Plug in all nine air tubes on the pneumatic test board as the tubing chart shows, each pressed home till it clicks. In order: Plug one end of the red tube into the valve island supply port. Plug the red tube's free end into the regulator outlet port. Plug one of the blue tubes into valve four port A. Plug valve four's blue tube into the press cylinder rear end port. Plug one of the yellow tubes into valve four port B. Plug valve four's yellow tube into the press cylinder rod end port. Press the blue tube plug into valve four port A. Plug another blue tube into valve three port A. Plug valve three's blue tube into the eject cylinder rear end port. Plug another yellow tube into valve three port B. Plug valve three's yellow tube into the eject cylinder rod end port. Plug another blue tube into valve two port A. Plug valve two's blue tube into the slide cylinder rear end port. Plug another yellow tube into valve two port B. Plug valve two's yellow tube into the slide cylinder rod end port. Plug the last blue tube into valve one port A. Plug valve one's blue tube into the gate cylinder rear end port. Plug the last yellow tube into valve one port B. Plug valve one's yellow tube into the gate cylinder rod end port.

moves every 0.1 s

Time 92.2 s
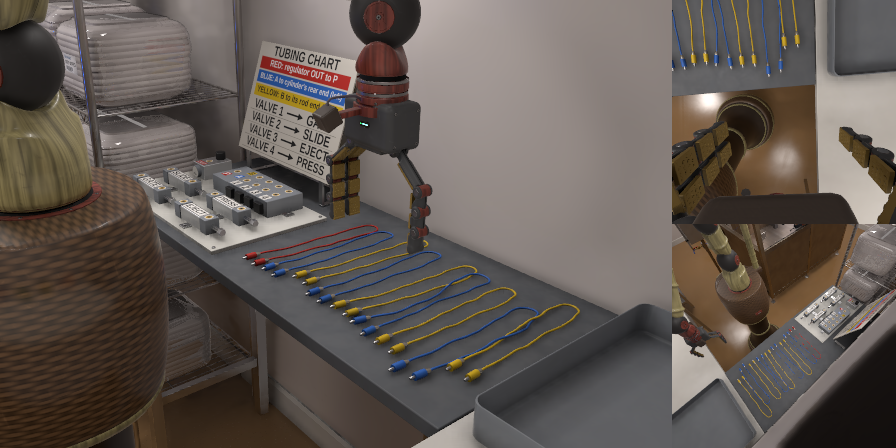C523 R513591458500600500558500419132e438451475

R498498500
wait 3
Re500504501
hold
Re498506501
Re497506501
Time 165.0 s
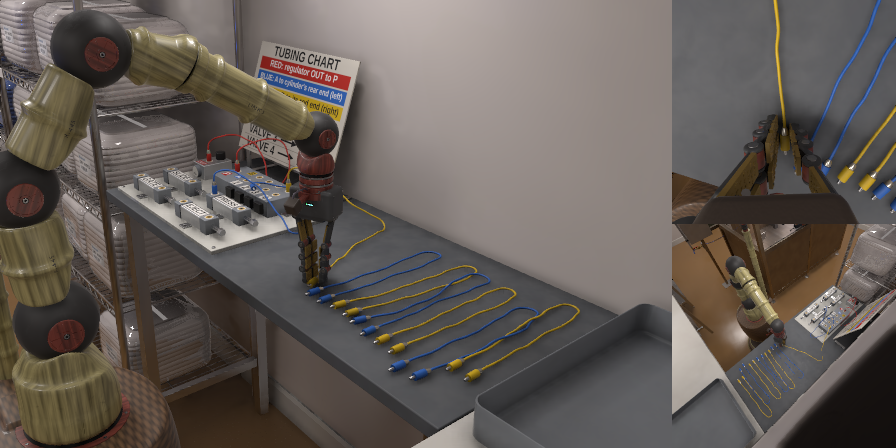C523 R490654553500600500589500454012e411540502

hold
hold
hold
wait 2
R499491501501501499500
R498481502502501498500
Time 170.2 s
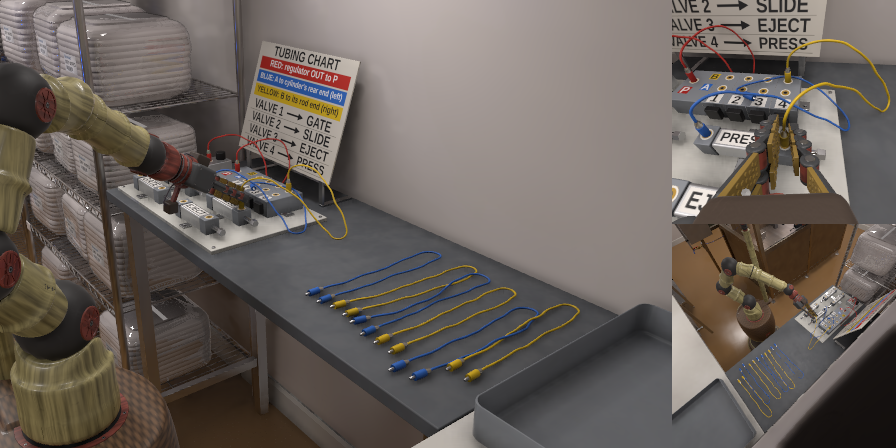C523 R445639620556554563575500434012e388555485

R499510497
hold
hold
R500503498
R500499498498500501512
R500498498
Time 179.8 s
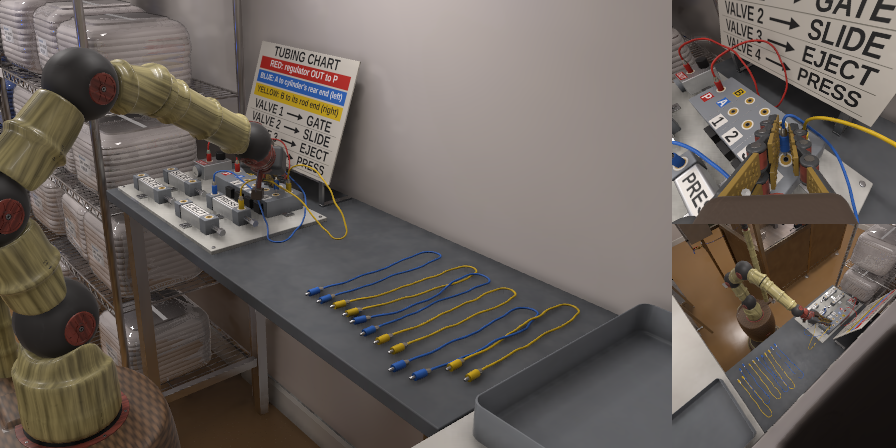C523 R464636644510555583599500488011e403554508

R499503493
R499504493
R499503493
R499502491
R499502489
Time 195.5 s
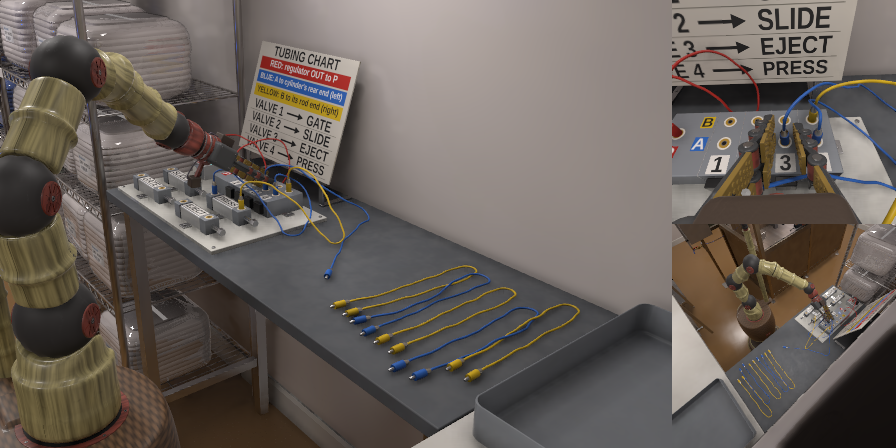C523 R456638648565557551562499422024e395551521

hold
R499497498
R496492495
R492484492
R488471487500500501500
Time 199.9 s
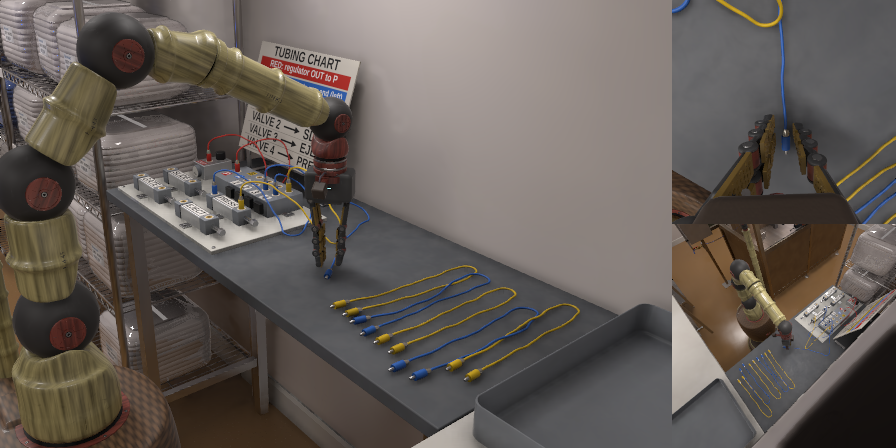C523 R497650564500600500598500480024e417541508

R499514490500502500500
R499509492500502500500
hold
hold
R500498499500500500483
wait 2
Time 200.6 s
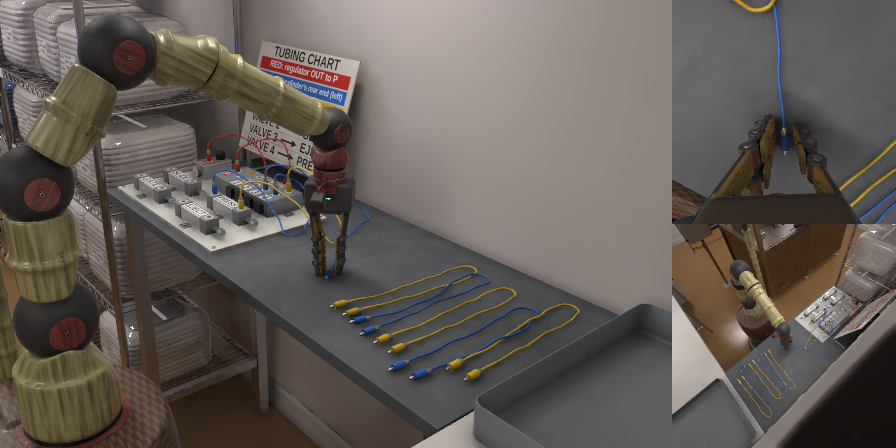C523 R497654562500600500598500478024e418542508

hold
hold
hold
hold
hold
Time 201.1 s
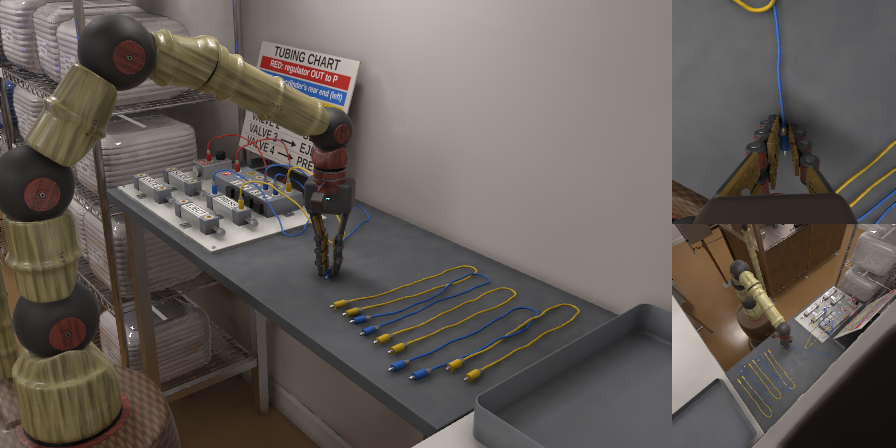C523 R497654562500600500598500478012e418542508

hold
hold
R498490499501500500500
R497479500502501499500
R496463502504502499500
R494453503505503499500
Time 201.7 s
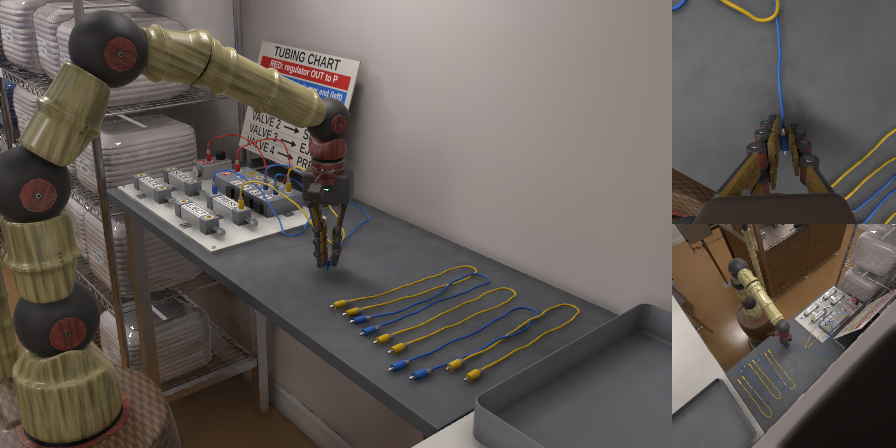C523 R496647562501600503597499477012e414540505

R493443505507503499500
R490441507508504498500
R485442512508504498500
R478447518509505498500
R469456525510505498500
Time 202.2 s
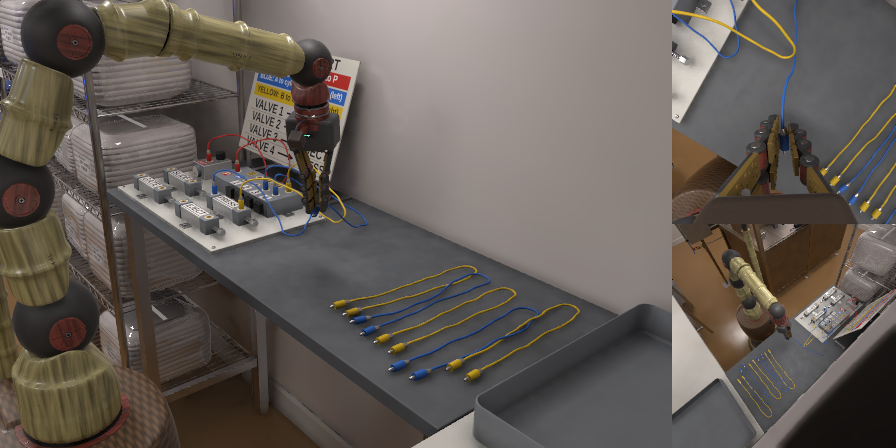C523 R489619567506599515595499470012e402535497

R463464531511505497500
R458475535511505497500
R456481537511505497500
R455486538510505497500
R454486538510505496500
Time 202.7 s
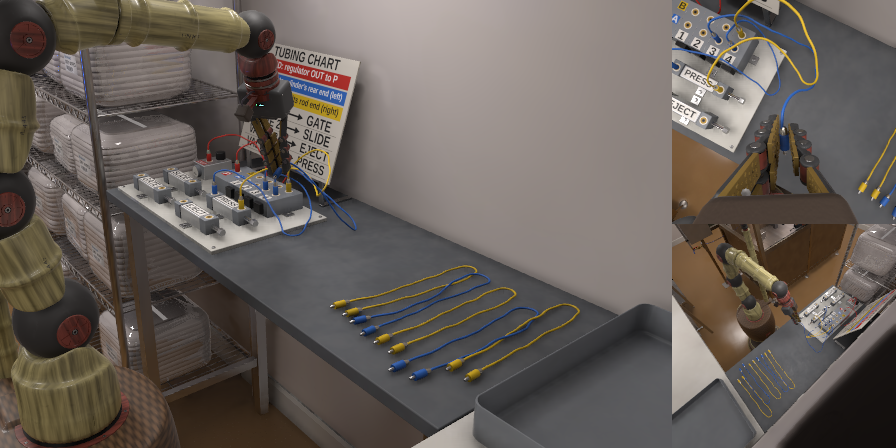C523 R471608583513595530592499462012e389533488

R454487538510505496500
R454487538511505496500
R454487538511505496500
R454487538511505496500
R454488538510504496500
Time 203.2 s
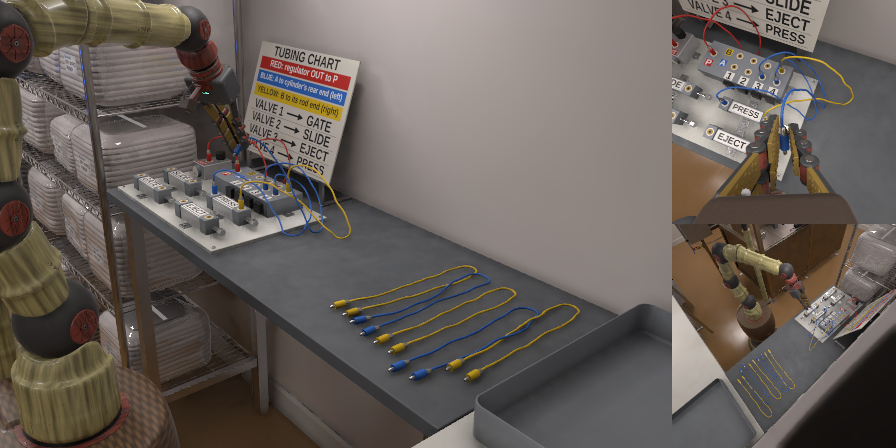C523 R446601605526586544588499452012e385534480

R454488538510504496500
R454487539510504495500
R454489538510505495500
R454496538510505494500
R456505537511505494500
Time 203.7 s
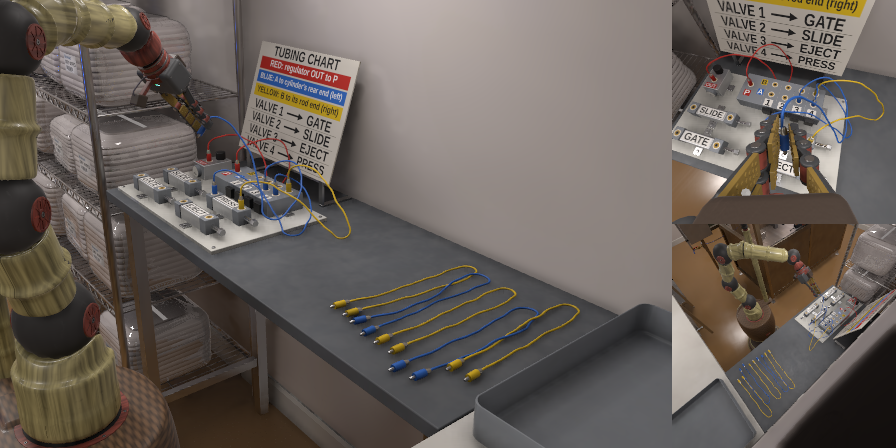C523 R424596625538575554583499444012e388534484

R462523530511505493500
R472539521511505493500
R484552511509505493500
R493557503508504494500
R498557498507503495500
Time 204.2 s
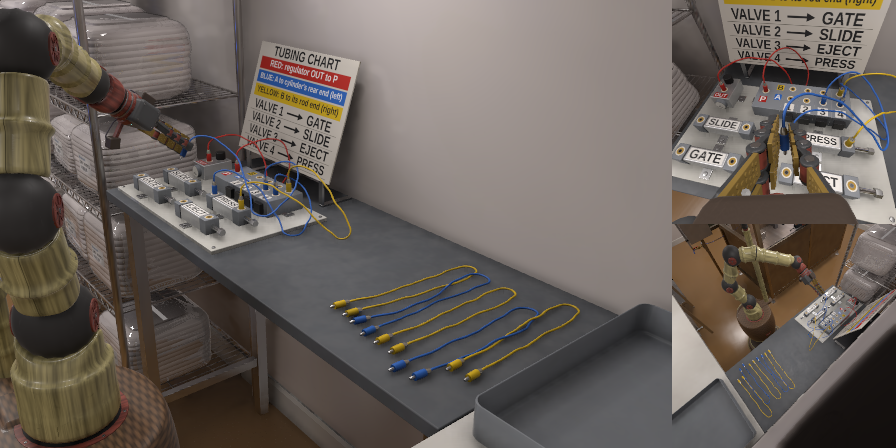C523 R412616635551561561577499436012e388539495

R499553497506502496500
R500541497504502497500
R500529497502502498500
R500513498501501499500
R500504498
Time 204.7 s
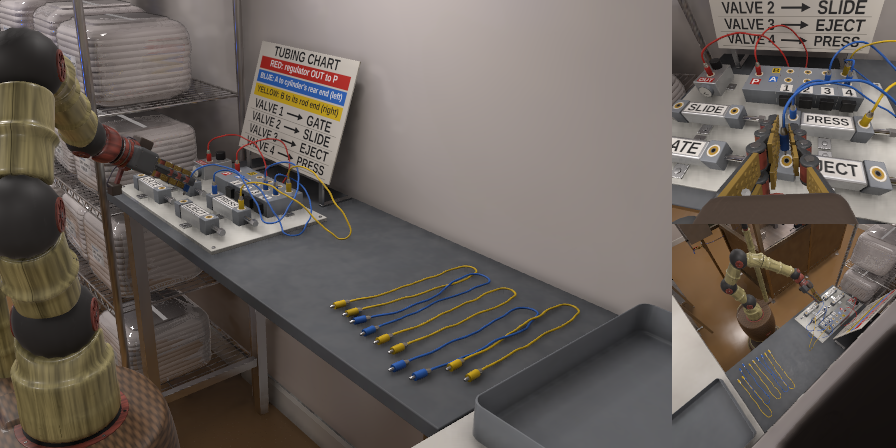C523 R411635635556554563574500433012e386546501

hold
hold
hold
R501503499
R502507499
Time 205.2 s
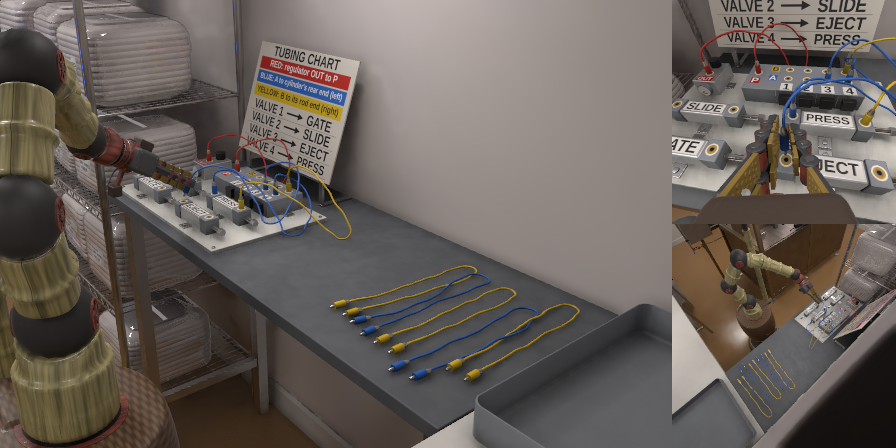C523 R412636635556554563575500433012e386546502

R501508497
R499505495
R497503494
R496503494
R496503494
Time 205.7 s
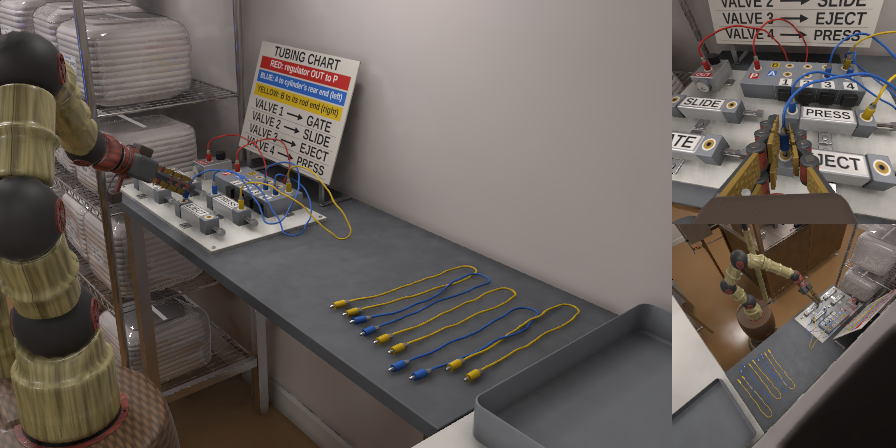C523 R411638634556553563575500433012e386547502

R496502493
R495501491
R494501491
R494502491
R496502493
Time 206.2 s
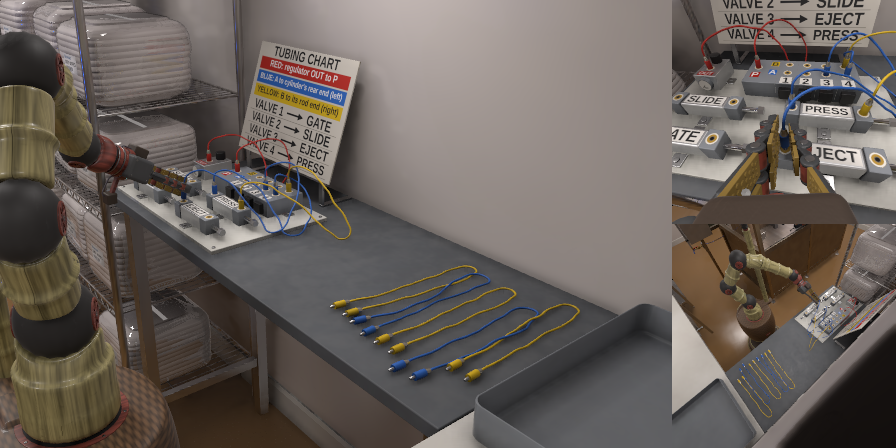C523 R409638632556553564575500433012e386547500

R498505495
R500508496
R500511497
R500512497
R500512496
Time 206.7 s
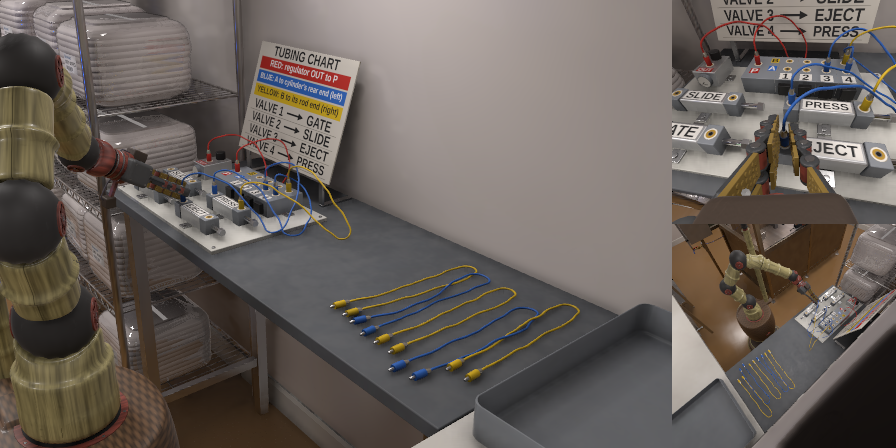C523 R409639631556552564575501433012e386548501

R500508496
hold
Re499507502
hold
hold
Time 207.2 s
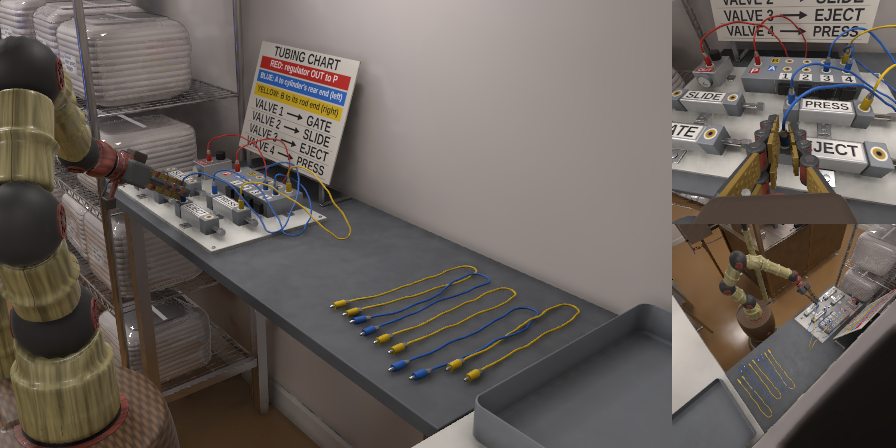C523 R409640631556552564575501433012e386549500

hold
R500503497
R500499498498500500512
R500498498
hold
hold
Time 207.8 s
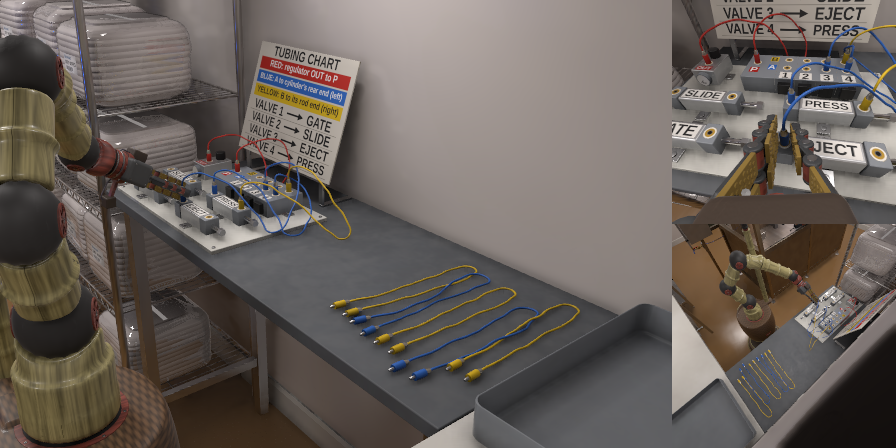C523 R409640631556553563575500433016e386548500

hold
hold
R500497499
R497492495
R493485491
R490472486500500501500
